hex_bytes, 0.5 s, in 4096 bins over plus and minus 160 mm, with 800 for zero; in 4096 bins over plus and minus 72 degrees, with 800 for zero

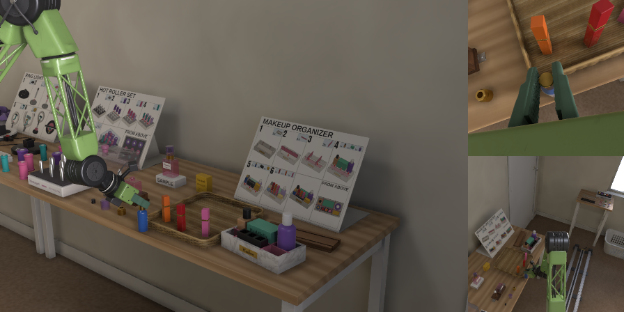R -265 666 1595, 58 64 51, 66 0 -75, 18. Base. Camera 745, 0 31 95, 100 0 0

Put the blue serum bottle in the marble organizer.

8AF80877B800800800FCD800800800
